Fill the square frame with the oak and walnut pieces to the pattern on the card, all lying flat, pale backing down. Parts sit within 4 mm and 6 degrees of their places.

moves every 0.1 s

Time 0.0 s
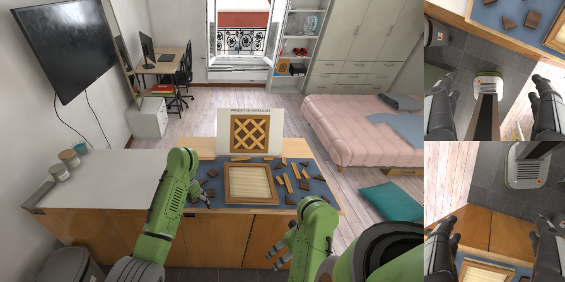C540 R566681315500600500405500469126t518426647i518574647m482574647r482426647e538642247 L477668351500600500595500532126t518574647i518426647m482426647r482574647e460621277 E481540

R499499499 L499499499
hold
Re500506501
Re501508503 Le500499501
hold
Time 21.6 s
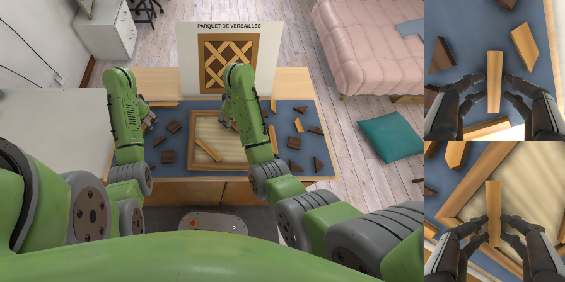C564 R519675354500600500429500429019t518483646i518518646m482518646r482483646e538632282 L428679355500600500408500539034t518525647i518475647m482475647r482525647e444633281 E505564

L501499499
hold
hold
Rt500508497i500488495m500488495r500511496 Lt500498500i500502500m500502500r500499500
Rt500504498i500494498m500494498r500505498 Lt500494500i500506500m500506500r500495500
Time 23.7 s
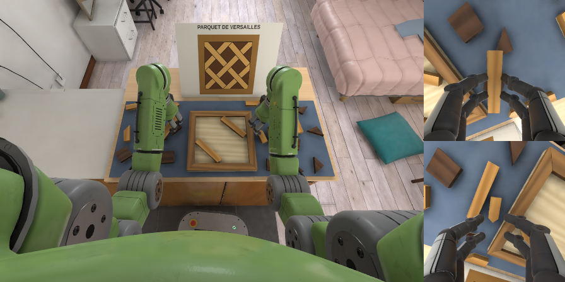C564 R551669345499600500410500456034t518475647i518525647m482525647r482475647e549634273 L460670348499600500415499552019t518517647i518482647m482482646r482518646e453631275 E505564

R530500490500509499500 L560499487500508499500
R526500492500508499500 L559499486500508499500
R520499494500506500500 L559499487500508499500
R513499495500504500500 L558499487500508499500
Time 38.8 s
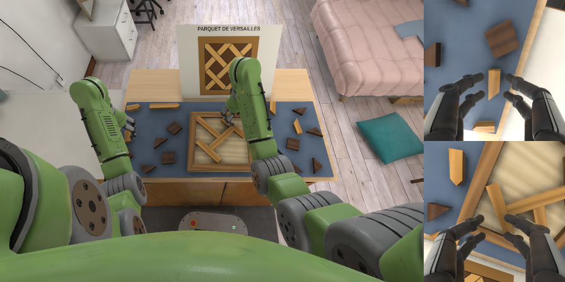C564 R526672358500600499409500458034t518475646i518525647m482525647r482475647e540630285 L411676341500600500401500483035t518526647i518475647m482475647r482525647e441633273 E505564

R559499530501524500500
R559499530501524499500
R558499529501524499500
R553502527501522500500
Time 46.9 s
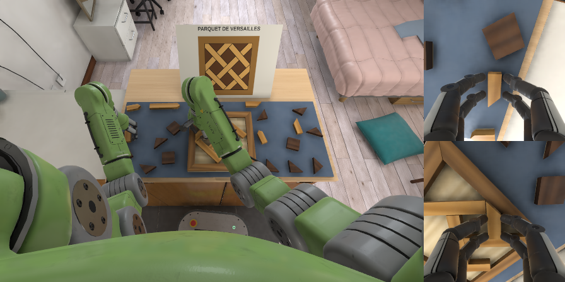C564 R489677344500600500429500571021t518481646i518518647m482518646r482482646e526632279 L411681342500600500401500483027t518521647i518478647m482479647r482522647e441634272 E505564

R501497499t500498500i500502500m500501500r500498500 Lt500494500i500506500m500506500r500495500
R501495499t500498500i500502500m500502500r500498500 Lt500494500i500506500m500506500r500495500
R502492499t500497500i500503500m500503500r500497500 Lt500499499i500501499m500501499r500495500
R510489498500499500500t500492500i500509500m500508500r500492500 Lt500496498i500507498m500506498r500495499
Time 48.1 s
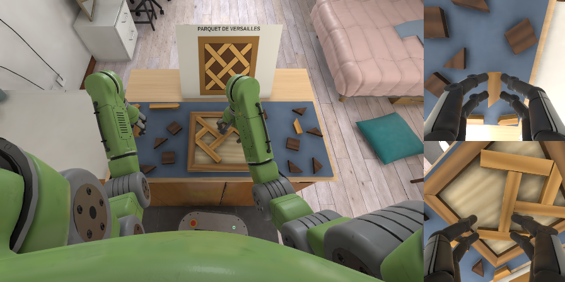C564 R523672339500600501418499557059t518463646i518537647m482537646r482463647e541636269 L426671344500600500400500499019t518517647i518482647m482483646r482518646e445631273 E505564

R553500494500492500500 L565498511500520500500
R553500493500492500500 L567499511500520500500
R553500493499492499500 L568499511500520499500
R553500493499492499500 L568500511500520499500
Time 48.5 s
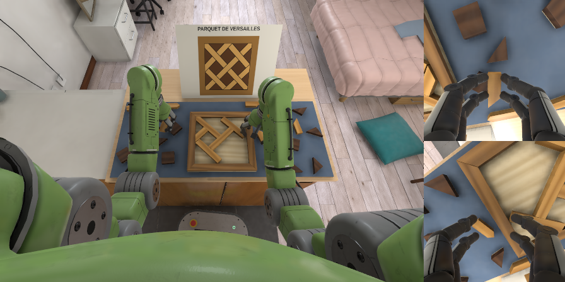C564 R545672337499600500412499547059t518463646i518537647m482537646r482463647e548636265 L454671349499600500404499528019t518517647i518482647m482483646r482518646e451631275 E505564

R553500493500492499500 L567500511500520499500
R553500493500493499500 L567499511500520499500
R552501493500493499500 L566498511501520499500
R548503494500493499500 L561499511501519499500
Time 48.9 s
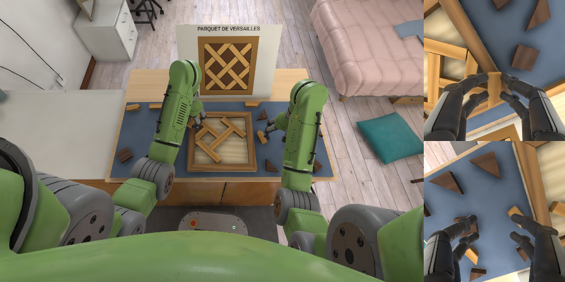C564 R567672334499600500407499537059t518463646i518537647m482537646r482463647e553635263 L482671354499600500416499554019t518517647i518482647m482483646r482518646e461629283 E505564

R542507494500494499500 L554500509500517498500
R532509495500495499500 L541503507500513498500
R521508497500497499500 L527505505501508499500
R510505498500498499500 L513504502501504499500
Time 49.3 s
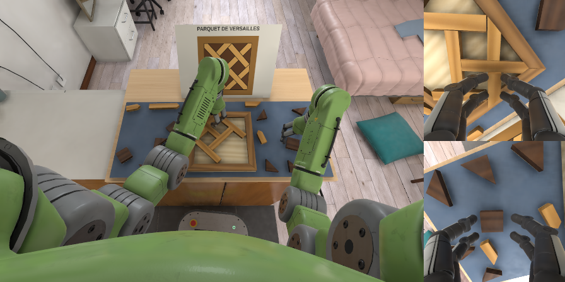C564 R581676332499600500405499530059t518463646i518537647m482537646r482463647e556636263 L500672357499600500428500570019t518517647i518482647m482483646r482518646e468626289 E505564

Re498484495
Re497485495
Re497484495
Re498484495
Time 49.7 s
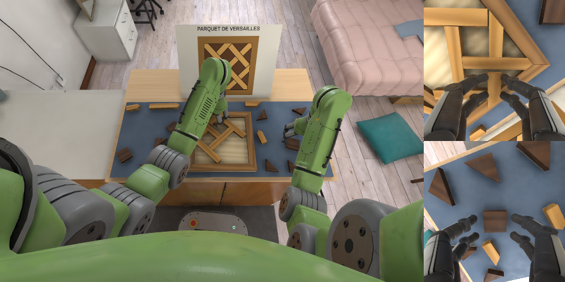C564 R583676332500600500404500529059t518463646i518537647m482537646r482463647e557636263 L502673357500600500429500571019t518517647i518482647m482483646r482518646e469626289 E505564

Re498484495
R499499499 L499500500
R498499499
hold
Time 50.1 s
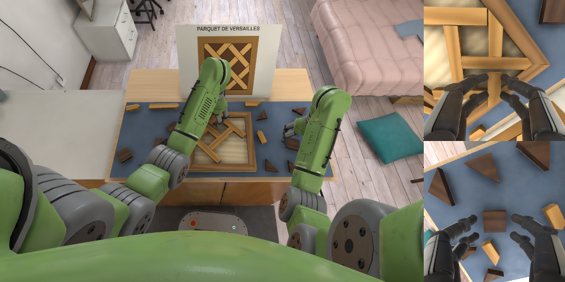C564 R582676332500600500404500529059t518463646i518537647m482537646r482463647e557636263 L501673357500600500429500571019t518517647i518482647m482483646r482518646e469626289 E505564

hold
hold
R500500500 L499500499
R500503500 L499501499
R499505499 L498502499500501500500
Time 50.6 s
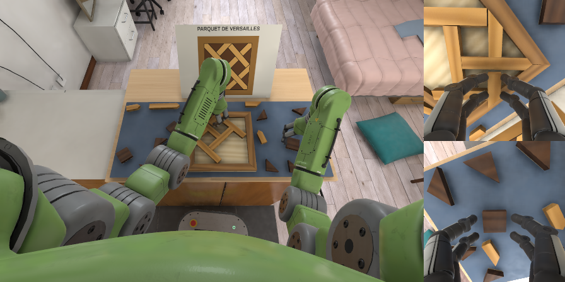C564 R582677332500600500404500529059t518463646i518537647m482537646r482463647e557636263 L501674357500600500429500571019t518517647i518482647m482483646r482518646e469626289 E505564

R499505499 L499502499
R499505499 L499502499
R499505499 L499502499
R499504499 L499502499
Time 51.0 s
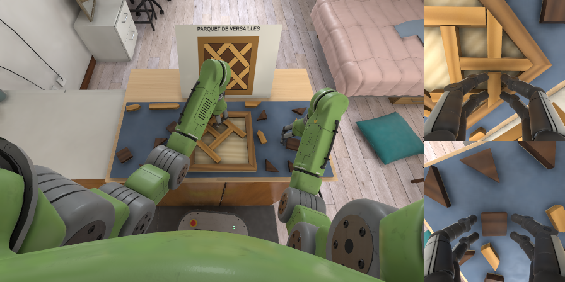C564 R582679332500600500404500529059t518463646i518537647m482537646r482463647e557637263 L501675357500600500430500571019t518517647i518482647m482483646r482518646e468627289 E505564

R500504499 L499501498
R499504499 L500501498
R499502499 L500502498
L499503499
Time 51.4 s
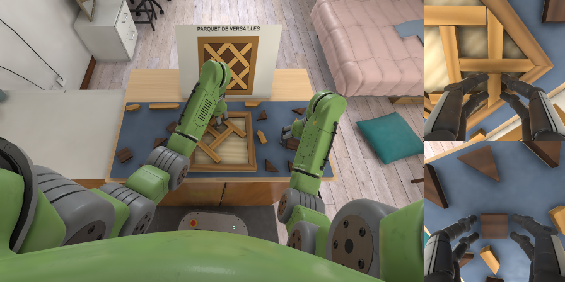C564 R582681332500600500404500529059t518463646i518537647m482537646r482463647e556638262 L501676357500600500430500571019t518517647i518482647m482483646r482518646e468627288 E505564

L499502499
hold
hold
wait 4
Rt500505500i500495500m500495500r500505500 L499499498t500495499i500508498m500507498r500493498
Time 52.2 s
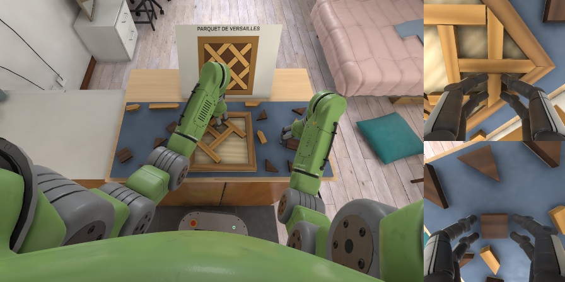C564 R582681332500600500404500529059t518463646i518537647m482537646r482463647e556638262 L501676357500600500430500571019t518517647i518482647m482483646r482518646e468628288 E505564

L499498498t500499500i500501500m500501500r500499500
Rt500505500i500495500m500495500r500505500 Lt500501500i500499500m500499500r500501500
Rt500505500i500495500m500495500r500505500 L500497499t500501500i500498500m500498500r500502500
Rt500505500i500495500m500495500r500505500 L499495500t500502499i500498499
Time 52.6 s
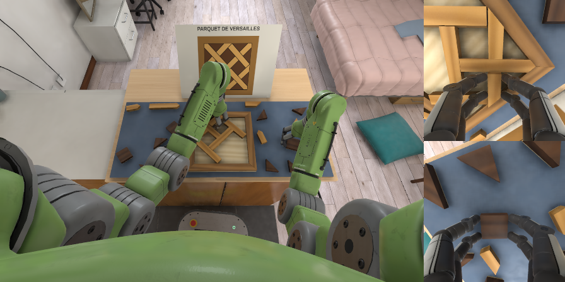C564 R582681332500600500404500529047t518469646i518532647m482532647r482468647e556638262 L501676357500600500430500571023t518519647i518480647m482481647r482520647e468627288 E505564

Rt500499500i500495500m500495500r500505500 L498493500500501500500t500503500i500497500m500497500r500502500
Rt500502499i500495499m500496499r500504499 L493491502500502500500t500506500i500495500m500495500r500505500
R500498499t500506499i500490498m500491498r500509498 L487489504500505500500m500495500r500504500
R500491499t500511497i500486496m500486496r500514496 L478492507500508500500t500503500
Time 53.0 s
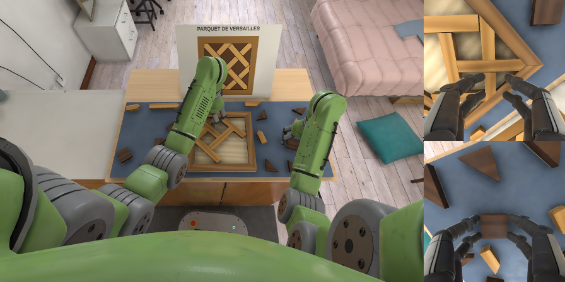C564 R582681332500600500404500529045t518469646i518530647m482530646r482469647e556638262 L498672358500600500434500575033t518525647i518475647m482476647r482524647e467626289 E505564

R497483500t500510498m500487497 L471497510500510500500
R488478502501502500500r500514497 L466500512500512500500
R476478504500504500500 L464499514500513500500
R462484508500507500500 L463499514500514500500
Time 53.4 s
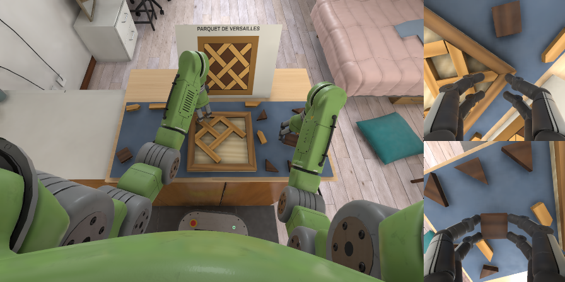C564 R576672334500600500406500533044t518470646i518530646m482530646r482470646e556635263 L483672364500600499448501585034t518525647i518475647m482475647r482525647e463625291 E505564

R450491511500509500500 L463499514500514500500
R441496513500511500500 L463500514501514501500
R437498514500512500500 L463499514501513501500
R435499515500512501500 L463499513500513500500
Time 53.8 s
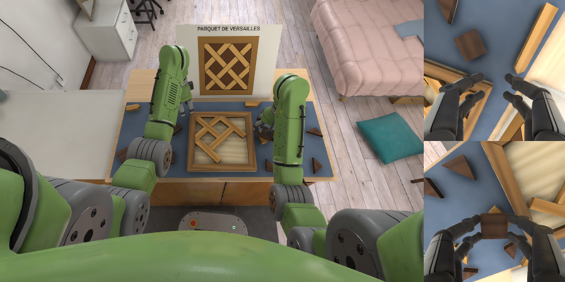C564 R551671340501600500412501548044t518470646i518530646m482530646r482470646e550635267 L468672371500600500466500594034t518525647i518475647m482475647r482525647e458623295 E505564

R435499515500512501500 L463499513500514500500
R435499514500512501500 L463500513501514500500
R436499514500512501500 L464499514501513500500
R440499513500511501500 L467503512501512501500
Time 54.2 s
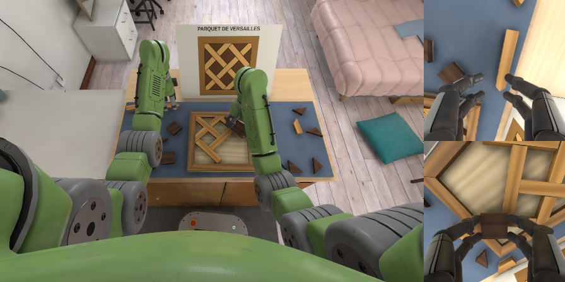C564 R524671346501600499422501563044t518470646i518530646m482530646r482470646e541635275 L453672377501600500486500599034t518525647i518475647m482475647r482525647e452620299 E505564

R447499511501510501500 L471506511501511501500
R460502508501508501500 L478509508500508501500
R474505505501505501500 L485508505500506500500
R488504502 L493505501
